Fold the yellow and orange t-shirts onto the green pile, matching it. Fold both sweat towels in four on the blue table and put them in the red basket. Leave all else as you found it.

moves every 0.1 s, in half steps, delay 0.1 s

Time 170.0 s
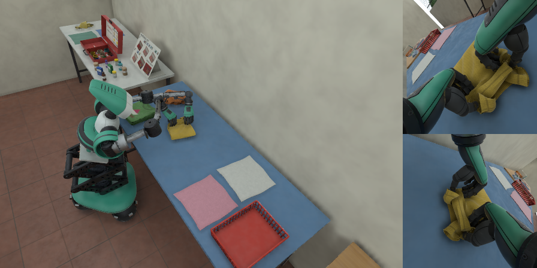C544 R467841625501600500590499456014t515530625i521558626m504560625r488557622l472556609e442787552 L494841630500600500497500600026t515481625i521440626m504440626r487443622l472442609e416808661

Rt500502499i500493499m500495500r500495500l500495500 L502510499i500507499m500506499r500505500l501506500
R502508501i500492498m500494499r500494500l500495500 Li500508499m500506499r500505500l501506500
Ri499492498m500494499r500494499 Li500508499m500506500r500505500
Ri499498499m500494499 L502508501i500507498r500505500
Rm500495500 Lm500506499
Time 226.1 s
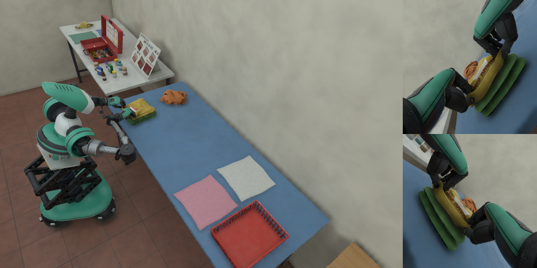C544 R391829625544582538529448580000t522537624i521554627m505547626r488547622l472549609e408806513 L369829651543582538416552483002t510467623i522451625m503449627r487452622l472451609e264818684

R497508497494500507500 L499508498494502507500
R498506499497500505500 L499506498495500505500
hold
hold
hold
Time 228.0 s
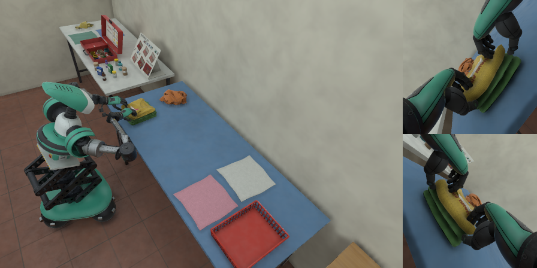C544 R390830624537588531533457584033t515523624i521572625m504570625r488570622l473573609e408805514 L368830650537588531412544481034t515477624i521428625m504429625r487430621l472428610e264817685

R493488494491500510500 L493488494491500510500
R493488494491500512500 L493488494491500512500
R495486495489500511500 L495486495488500513500
R497482497488500513500 L497482497488500513500
R498478499488500513500 L497478497488500515500
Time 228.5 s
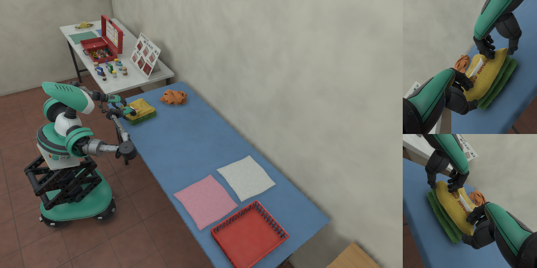C544 R388827622528593523536468587031t515524624i521570626m504570625r488571622l472573609e408801515 L366827648527593523408532478032t515476625i521430626m504430626r487429621l472428610e267814685

R498476499488500515500 L498474499488500515500
R500474500485500517500 L500472500485500517500
R502470501485500517500 L502470501485500517500
R503468503486502515500e500476516 L501470502488500515500
R503468503489502511500 L503468503491500512500
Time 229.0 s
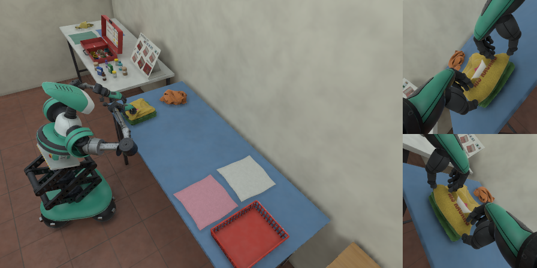C544 R388820622514598511540484590031t515524624i521570626m504570625r488571622l472573609e408797519 L366820648514598512405516475031t515476625i521430626m504430626r487429621l472428610e273810685

R505468503491500510500 L505468505491500512500
R511470507491500510500 L508470508491500510500
R516470510491500510500 L513470514491500510500
R519472513492500508500 L514470516492500508500
R521472514494500507500 L516470519494500507500
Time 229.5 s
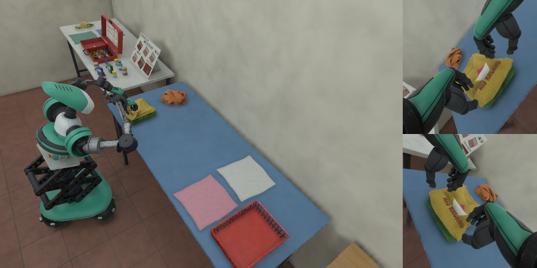C544 R390812624505600503541495591031t515524624i521570626m504570625r488571622l472573609e408793524 L368812650504600504404505474031t515476625i521430626m504430626r487429621l472428610e279806684

R522472512496500507500 L516474519497500505500
R521474514497500505500 L518474519497500505500
R521476514497500503500 L518476519497500503500
R521478514497500503500 L516476519497498503500e514482495
R520478511 L514480516e514482495
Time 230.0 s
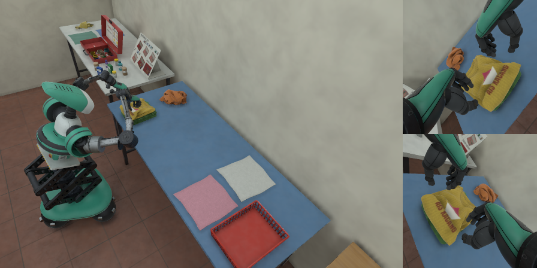C544 R396806627500600500541500591031t515524624i521570626m504570625r488571622l472573609e407791529 L372806655500600500404500474031t515476625i521430626m504430626r487429621l472428610e283802682

R513486507 L510486511e507490498
L503494505500500500500
L500498500
hold
hold
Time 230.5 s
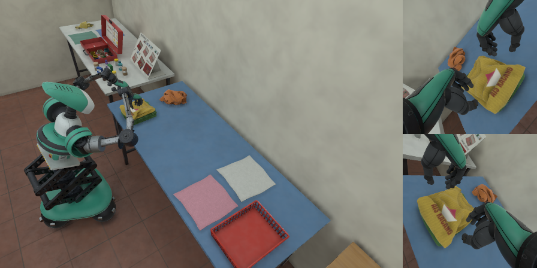C544 R397804628500600499541501591031t515524624i521570626m504570625r488571622l472573609e407791531 L373805656499600500404499473031t515476625i521430626m504430626r487429621l472428610e284801682

hold
hold
R500498500
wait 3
R499500504501504502500t500494500i500506500m500505500r500505500l500505500 L504500499497496497500t500505500i500496500m500496500r500495500l500495500
R500502506505510505500t500489500i500511500m500511500r500511500l501509500 L509502498493492494500t500510500i500490500m500490500r500490500l501490500
R502506509509512506500t500488500i500512500m500511500r500512500l501509500e500498494 L511504499492490492500t500512500i500488500m500488500r500488500l500488500
R504508509511512507500m500507500e501502490 L510506501492488492500
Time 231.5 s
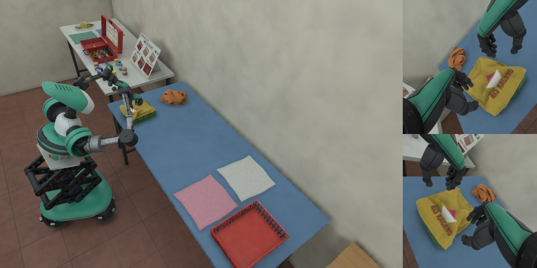C544 R397805629498600502545500589047t515516624i521578626m504578625r488578622l473580609e407791530 L374805656502600497405501470045t515483625i521423626m504423626r487422621l472420610e284802682

R502510509511514507500l500504500 L510510501492486492500
R502514509510514509500 L510516501490486491500
R502520509510514509500 L511522499488486491500
R502524509512516509500 L508522500488484491500
R500528506512516509500 L506526500490484491500
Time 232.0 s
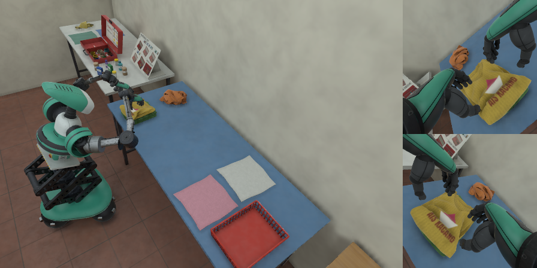C544 R398809632491599511555495583057t515511624i521583626m504582625r488584622l473585609e408794528 L378809656510599489409505459057t515489625i521417626m504417626r487416621l472415610e283806683

R498528506512516509500 L506528500490484489500
R499530504512516509500 L505532497489484489500
R501532504512516509500 L502532499488484491500
R499534502509512506500 L502532499491488494500
R498534499505508503500 L502534499495492495500
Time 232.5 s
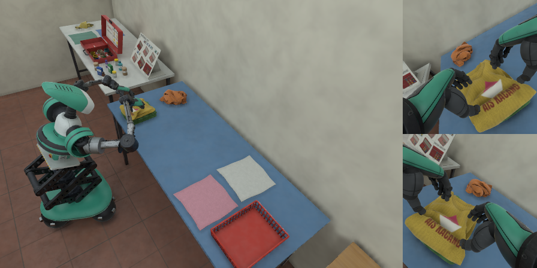C544 R398816634486596523567492574057t515511624i521583626m504582625r488584622l473585609e408799525 L379816655521596482416508446057t515489625i521417626m504417626r487416621l472415610e279812683

R498536499503504503500 L501538498
R498540501 L499540498
R498544501e502510494 L501542498e489512501
R498542499 L501540498
R498524499 L500526500
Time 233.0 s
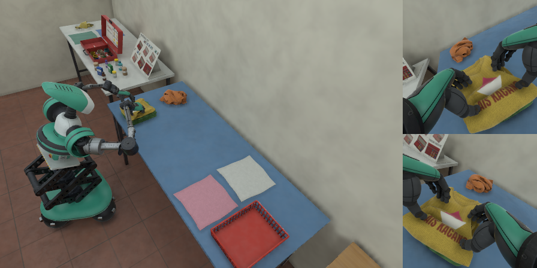C544 R398827634485596525569492572057t515511624i521583626m504582625r488584622l473585609e409803523 L380827655523595481418508444057t515489625i521417626m504417626r487416621l472415610e276816684

R498508499
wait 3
Rt501500500
R500500500 Lt499501499
hold
Rr500499499
R499502502
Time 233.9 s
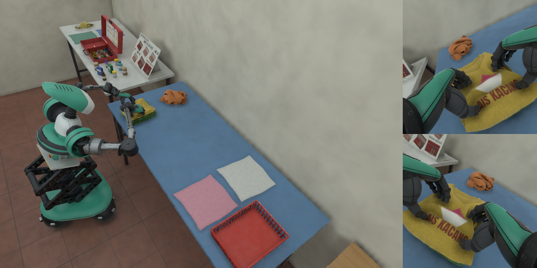C544 R397829634485596525569492572057t515511624i521583626m504583625r488583622l473585609e409803523 L380829655523595481418508444058t515490624i521417626m504417626r487416621l472415610e275817684

Rt500499500
R500500500
hold
R500500500r500501501 L501500498t500500501
L501502498
Lt500499501
R500502500 L500502500
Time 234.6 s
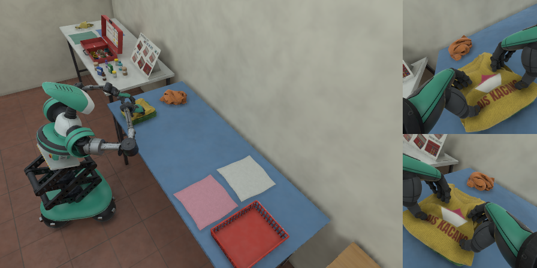C544 R398829634485596525569492572058t515510624i521583626m504582625r488584622l473585609e409803523 L380829655523595481418508444058t515490625i521417626m504417626r487416621l472415610e276817684

Rr500499500 L500502500
Rt500501500
L500502500
hold
Rr500499499 L501502498t500500499
R499502502
hold
L500502500
Rr500501500 Lm500500499r501501501
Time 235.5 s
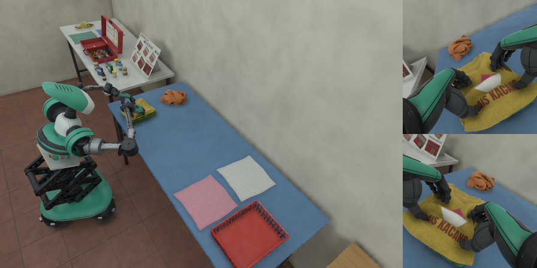C544 R397829634485596525569492572057t515511624i521583626m504583625r488584622l473585609e409803523 L380830655523595481418508444058t515490624i521417626m504417625r488417622l472415610e276817684

Lt500501500
Rm500501500r500501501
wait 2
Lt500501501
Rt500500501 Lr500500499
hold
Rm499500500
Rt501499500
Rt501504499i500498499m500499500r500494500l500495500
Rt501506499i500497500 Lt500505500i500496500m500496501r500495500l501495499
R501500502t500498501i500504501m500505501r500503501l499504499 L504500501t500512499i500490499m500490500r500488500l501494499
R503500503t500483501i500515501m500517501r500517501l499515497 L505500503t500519498i500485499m500485500r500483500l501491497
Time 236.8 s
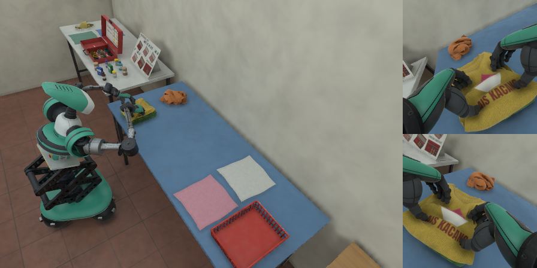C544 R397829634485596525569492572054t515513624i521581625m504582625r488580622l473581609e409803523 L380830655523595481418508444062t515492625i521414626m504415625r488414621l472411609e276817684

R505500505t500476499i500522499m500522500r500522500l500519495 L507500504t500524496i500484499m500480499r500481499l500488495
R505500505t500478496i500515498m500518499r500517498l500516494 L505500505t500523494i500488499m500485500r500488500l500491496
R505500505t499484496i500509498m500511499r500512498 L505500505m500493500l499493496
R505500505t499490496m500503499 L505498505t499506496l499495497
R505500505r500503500 L505498503t499499499
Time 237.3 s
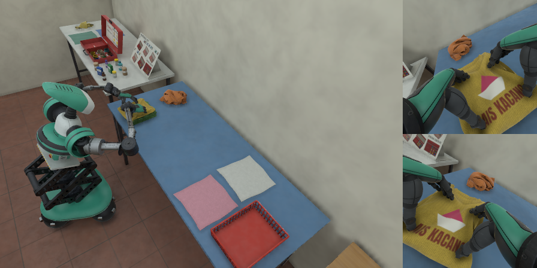C544 R399829636485596525569492572096t515484621i521604625m504608625r487607621l472603603e409803524 L382830656523595481418508444096t516522619i522395624m504393625r488393621l473399604e277817684

R505500505m500499500 L505498503t500496502
R505500505t500503502 L505498503t500493504
R503500505t500505503 L505498503t499493504
R505500505t500505502 L507500504t500494503
R505502505t500504502 L507500504t500497501
